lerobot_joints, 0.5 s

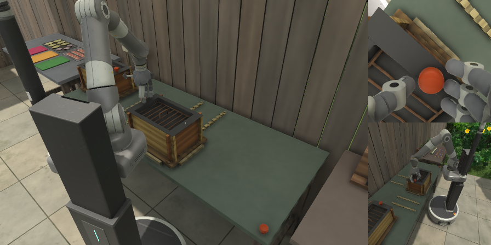R joints -38 29 -24 110 4 52 -31, 541 159 240, -1 1 -100, 93 37 0, 39, tips 0 -32 176, 30 30 178, 0 30 178, -30 29 178. Torso joints 827. Base. Camera -545 -602 1016, 72 35 -59, 41 -91 -4
{"j1.pos": -37.7, "j2.pos": 29.1, "j3.pos": -23.9, "j4.pos": 110.2, "j5.pos": 3.5, "j6.pos": 51.6, "j7.pos": -31.3, "grip.pos": 25, "thumb_x.pos": 0.0, "thumb_y.pos": -32.2, "thumb_z.pos": 176.5, "index_x.pos": 30.3, "index_y.pos": 30.0, "index_z.pos": 178.4, "middle_x.pos": 0.0, "middle_y.pos": 29.7, "middle_z.pos": 178.2, "ring_x.pos": -30.3, "ring_y.pos": 28.5, "ring_z.pos": 177.8, "t1.pos": 826.9, "forward.pos": 0.0, "left.pos": 0.0, "turn_left.pos": 0.0}

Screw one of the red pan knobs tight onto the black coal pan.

{"j1.pos": -27.8, "j2.pos": 28.8, "j3.pos": -11.6, "j4.pos": 108.2, "j5.pos": -4.9, "j6.pos": 51.7, "j7.pos": -75.3, "grip.pos": 25, "thumb_x.pos": 0.0, "thumb_y.pos": -32.9, "thumb_z.pos": 176.4, "index_x.pos": 30.3, "index_y.pos": 29.9, "index_z.pos": 178.5, "middle_x.pos": 0.0, "middle_y.pos": 29.5, "middle_z.pos": 178.2, "ring_x.pos": -30.3, "ring_y.pos": 28.4, "ring_z.pos": 177.9, "t1.pos": 827.1, "forward.pos": 0.0, "left.pos": 0.0, "turn_left.pos": 0.0}
